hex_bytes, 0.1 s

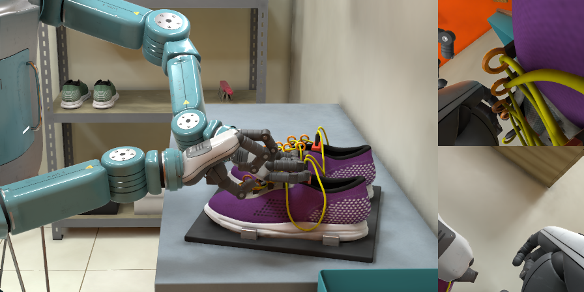R 77 397 1082, 83 53 17, 55 -83 -7, 24, tips 16 20 107, 17 75 108, 6 43 74. L 158 424 1183, 98 13 13, -13 3 99, 26, tips 16 -18 106, 17 -74 107, 6 -43 74. Base. Camera 555, 0 31 95, 100 -1 0

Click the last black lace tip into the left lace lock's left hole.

7AC86E76D8827B785EC018008008008008008008008008007F28017EC800800800BA580D7F8803800800800800800800800800800
